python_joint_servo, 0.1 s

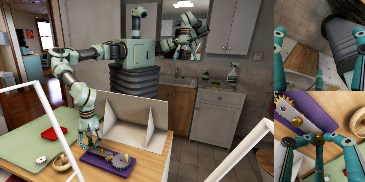R joints 88 79 -114 91 -112 76 -50, 393 -544 66, 0 0 -100, -75 -66 0, 21, tips 0 -18 146, 16 9 146, -17 10 146. L joints 119 36 -85 120 -99 119 -44, 359 134 406, 0 0 -100, 0 -100 0, 142, tips 0 82 147, 71 -41 147, -71 -41 147. Torso joints 475. Base. Camera 942 -725 526, -73 59 -34, 62 78 2
right.servo_j([1.541, 1.372, -1.990, 1.591, -1.956, 1.324, -0.873])
right.gripper.move(0.021)
right.move_thumb(0.000, -0.018, 0.146)
right.move_index(0.016, 0.009, 0.146)
right.move_middle(-0.017, 0.010, 0.146)
left.servo_j([2.077, 0.632, -1.484, 2.091, -1.731, 2.084, -0.768])
left.gripper.move(0.142)
left.move_thumb(0.000, 0.082, 0.147)
left.move_index(0.071, -0.041, 0.147)
left.move_middle(-0.071, -0.041, 0.147)
torso.move(0.475)
base.move(0.000, 0.000, 0.000)

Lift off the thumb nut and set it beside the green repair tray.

right.servo_j([1.599, 1.366, -2.058, 1.591, -1.942, 1.313, -1.608])
right.gripper.move(0.007)
right.move_thumb(0.000, -0.007, 0.141)
right.move_index(0.001, 0.000, 0.138)
right.move_middle(-0.001, 0.000, 0.138)
left.servo_j([2.078, 0.633, -1.484, 2.091, -1.731, 2.085, -0.769])
